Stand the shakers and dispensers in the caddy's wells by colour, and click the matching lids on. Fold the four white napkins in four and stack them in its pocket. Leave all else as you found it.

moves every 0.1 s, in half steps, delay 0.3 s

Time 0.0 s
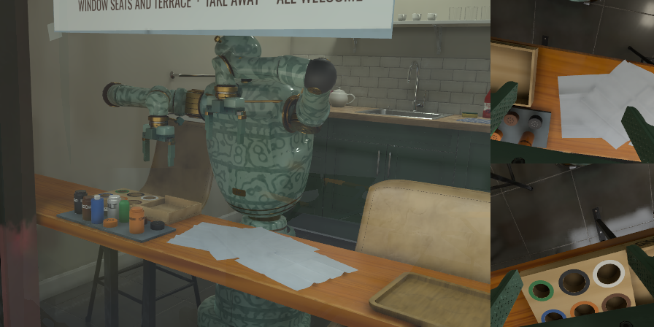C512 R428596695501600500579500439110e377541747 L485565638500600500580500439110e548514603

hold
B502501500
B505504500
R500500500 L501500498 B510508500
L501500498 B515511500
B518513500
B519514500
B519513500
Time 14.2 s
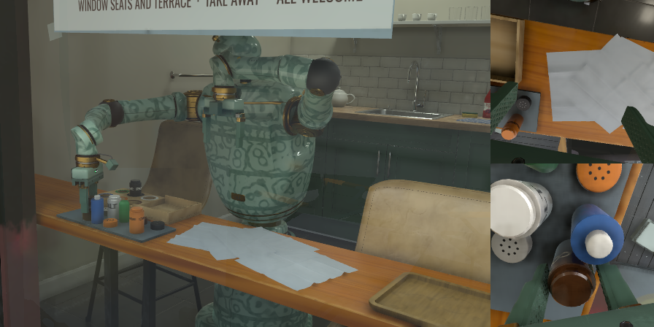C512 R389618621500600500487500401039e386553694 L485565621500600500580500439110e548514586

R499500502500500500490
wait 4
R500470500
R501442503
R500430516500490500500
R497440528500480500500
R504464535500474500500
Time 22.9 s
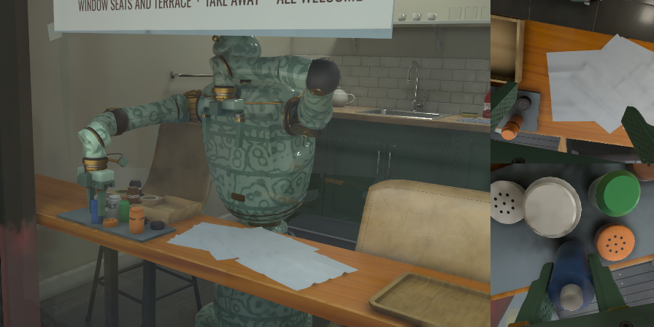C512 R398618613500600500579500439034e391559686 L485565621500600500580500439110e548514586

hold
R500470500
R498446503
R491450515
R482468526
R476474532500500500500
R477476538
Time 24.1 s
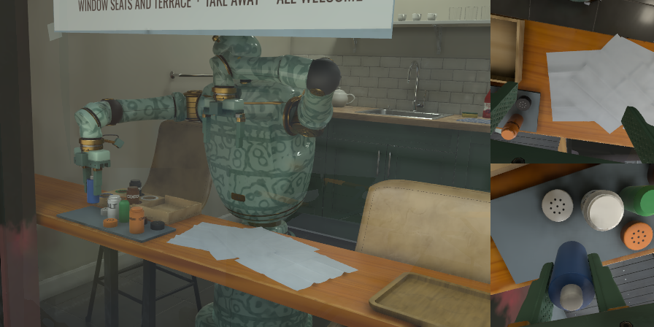C512 R391606627500600499579500439034e383552700 L485565620500600500580500439110e548514586

R491500584
R491500584
R493500585502500501500
R493500585
R493502585
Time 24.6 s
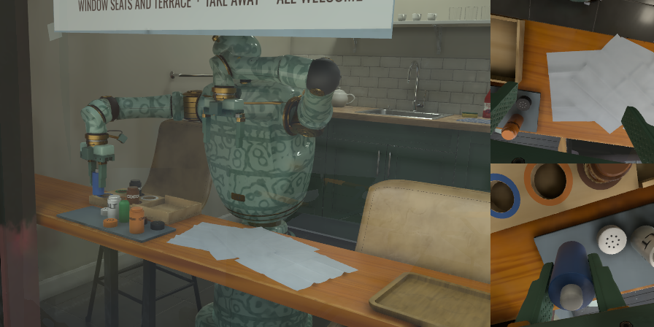C512 R389605647500600499579499439034e377552718 L485565621500600500580500439110e548514586

R495512581
R500520573
R504514544
R502504515
hold
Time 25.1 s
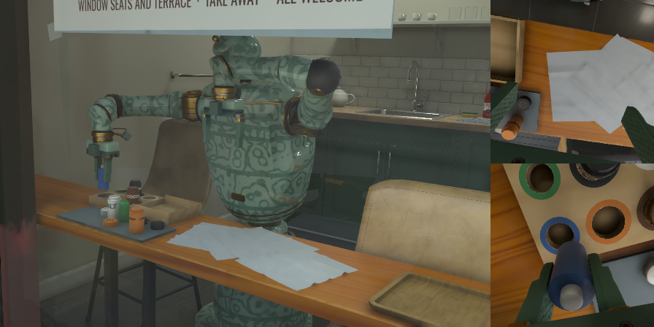C512 R387608671500600499579500439034e377552744 L485565621500600500580500439110e548514586

hold
R498510499
R498522496
R499524497
R500520500
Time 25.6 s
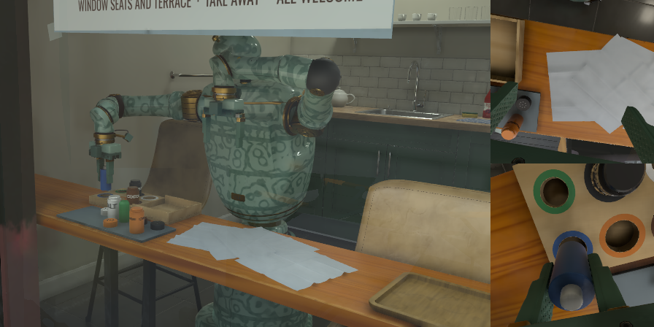C512 R387610673500600500579500439034e378552745 L485565621500600500580500439110e548514586

R500518500
R500518500
R500516500
R502516501
hold
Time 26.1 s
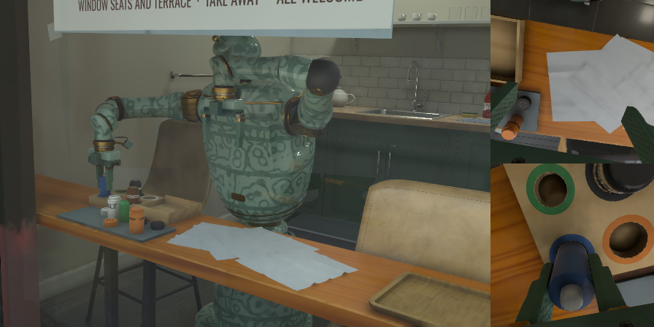C512 R387615672500600500579500439034e378554745 L485565621500600500580500439110e548514586

hold
hold
R500500500500500500518
hold
hold
R501498503
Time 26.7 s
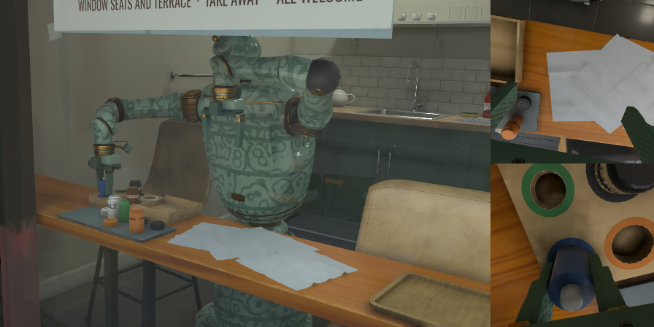C512 R387618672500600500579500439034e378555745 L485565621500600500580500439110e548514586

R501482503
R502452501
R501432498
R501426498
R500442500
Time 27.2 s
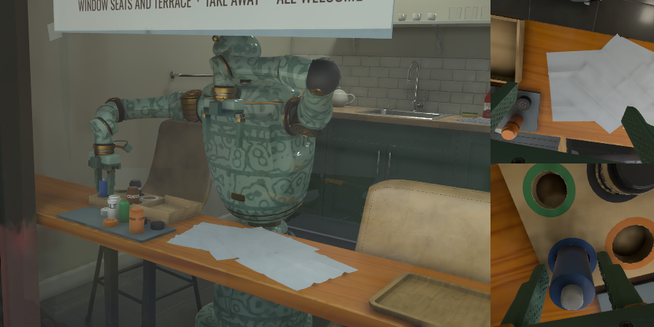C512 R387617673500600500579500439052e378555745 L485565621500600500580500439110e547514586

R502474501
R502494501
hold
hold
R509500477500514500500
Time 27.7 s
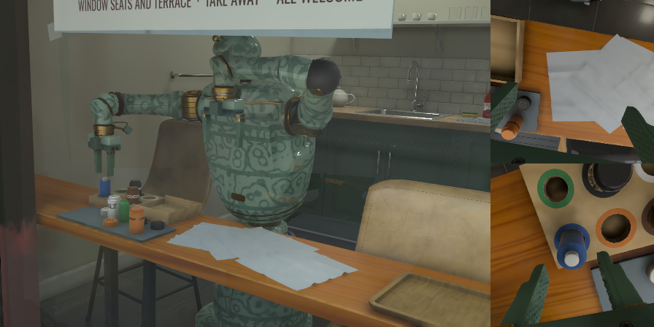C512 R387602672500600500579500439052e377549745 L485565621500600500580500439110e548514586

R518500455500528500500
R523498444500534500500
R524498445499534502500
R525500447499534502500
R523498446498536499500
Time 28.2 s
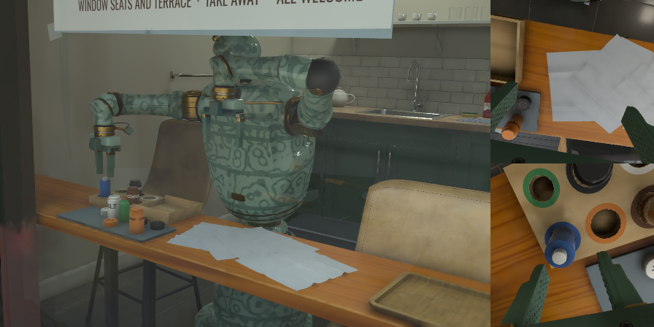C512 R389602668500600500572500431052e377549740 L485565621500600500580500440110e547514586

R523498446498534499500
R523498446499534502500
R523498446499534502500
R523498446498534499503
R523500446498534499500
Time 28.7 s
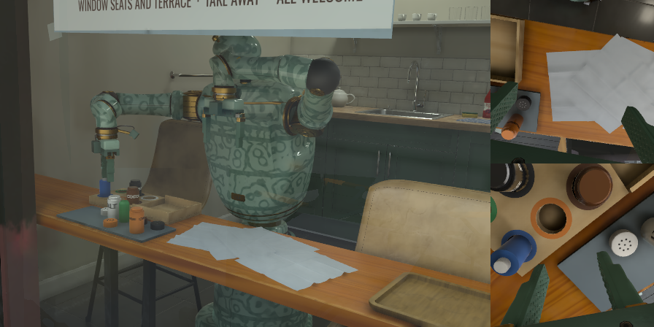C512 R396602651500600500543500410052e377547720 L485565621500600500580500439110e547514586

R523500446500534500500
R523498446500534500500
R523500446497534501500
R523510446497534501500e520506451
R520518451500532500500
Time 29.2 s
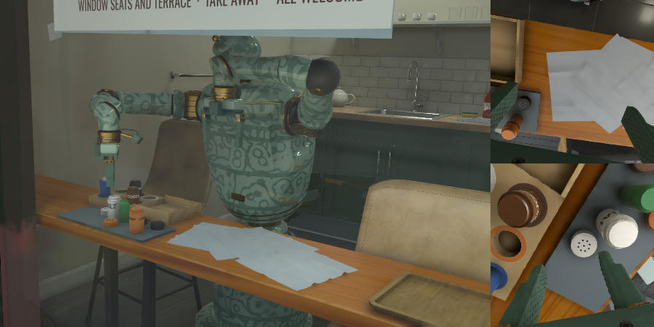C512 R402602637500600501512501401055e381544705 L485565621500600500580500439110e547514586

R514514469500520500500
R505506491499508502500
hold
hold
hold
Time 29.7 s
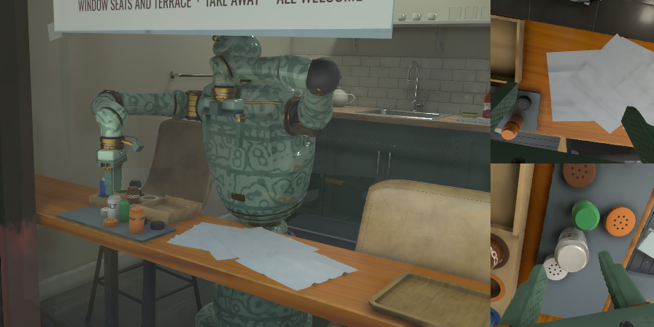C512 R407605625500600501486501401055e385545695 L485566620500600500580500439110e547514586

hold
R502514501
R502530501
R500538500
R500538500
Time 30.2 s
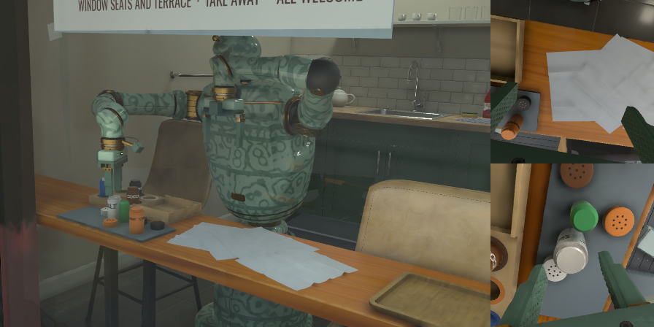C512 R407605625499600500486500401055e385545695 L485565621500600500580500439110e548514586

R502536501
R502534501
R499520502
R499506502
hold
